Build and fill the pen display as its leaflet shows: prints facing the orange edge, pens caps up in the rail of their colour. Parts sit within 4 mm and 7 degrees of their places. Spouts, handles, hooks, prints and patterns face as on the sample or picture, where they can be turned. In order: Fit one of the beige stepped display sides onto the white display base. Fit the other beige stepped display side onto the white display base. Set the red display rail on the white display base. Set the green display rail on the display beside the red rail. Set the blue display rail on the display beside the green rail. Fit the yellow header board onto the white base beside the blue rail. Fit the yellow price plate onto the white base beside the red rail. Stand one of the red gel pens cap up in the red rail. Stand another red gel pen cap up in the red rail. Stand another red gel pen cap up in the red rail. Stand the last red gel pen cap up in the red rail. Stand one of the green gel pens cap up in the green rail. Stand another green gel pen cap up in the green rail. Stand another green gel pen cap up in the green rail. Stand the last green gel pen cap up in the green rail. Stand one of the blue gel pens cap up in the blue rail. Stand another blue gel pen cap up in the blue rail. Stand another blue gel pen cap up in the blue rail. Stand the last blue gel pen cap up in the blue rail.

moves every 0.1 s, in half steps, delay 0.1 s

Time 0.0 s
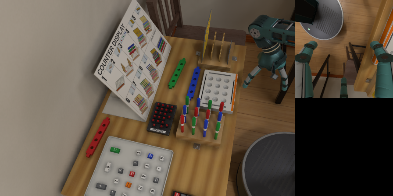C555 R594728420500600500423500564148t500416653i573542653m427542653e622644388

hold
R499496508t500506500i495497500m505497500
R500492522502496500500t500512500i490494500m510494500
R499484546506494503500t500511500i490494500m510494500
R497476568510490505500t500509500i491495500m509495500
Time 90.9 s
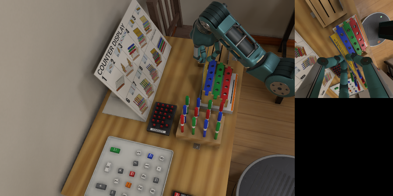C555 R532686418506600498524497403006t500490651i512507652m492505652e579660369

R512456505t500492501i505503500
R523482512i502501501
R544510525500500500500
R562530537500500502500
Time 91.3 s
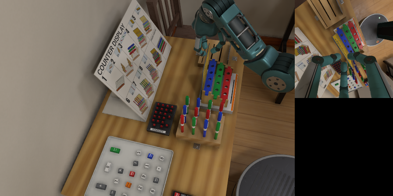C555 R534679419506600498524497403021t500482652i517510652m484509652e578659371

R577546548
R580552559502502504500
R575554568
R567552573502500502500
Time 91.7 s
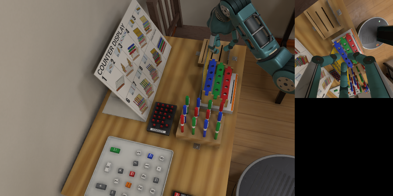C555 R549687428504600498524497403021t500481652i517510652m484509652e589664372

R556552580502500502500
R547554587502500504500
R538554593
R531558590504500502500
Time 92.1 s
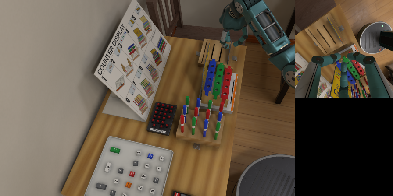C555 R561698444502600498523498403021t500481652i517510652m484509652e597665377

R519568568504502502500
R510578541
R504578519
R499570506
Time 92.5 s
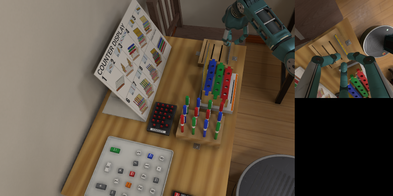C555 R566714459501600499522499403021t500481652i517510652m484509652e599662384

R498554500
R498540498
R498522500
hold
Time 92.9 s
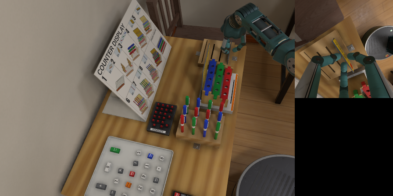C555 R566724459501600500522499403021t500481652i517510652m484509652e599662383

hold
R500498498
hold
hold
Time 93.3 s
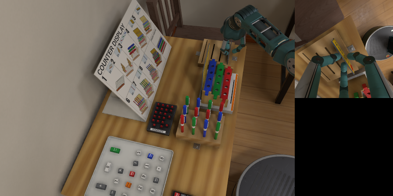C555 R566725459501600500523500403021t500481652i517510652m484509652e599662383

Rt500502500i498499500m502499500
R500502500t500504500i496498500m504498500
Ri496498500
Rt500504500i496497500m504498500
Rt500504500i496497500m504498500
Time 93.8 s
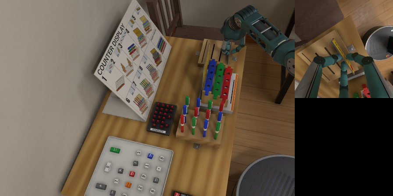C555 R566725459501600500523500403014t500485652i513508653m487508652e599662383

Rt500504500i496497500m504498500
Rt500504500i495497500m504498500
R500498500t500499500i495497500m505497500
R500484500i500500499
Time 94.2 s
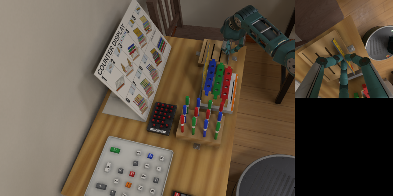C555 R566725459501600500523500403006t500489653i510506653m490506653e599662383

R500468498m506496499
R505460492500500502500t500505498i493496496m506497496
R514464483t500509497i487493494m509495494
R534476467500500504500t500511495i483490491m512493491
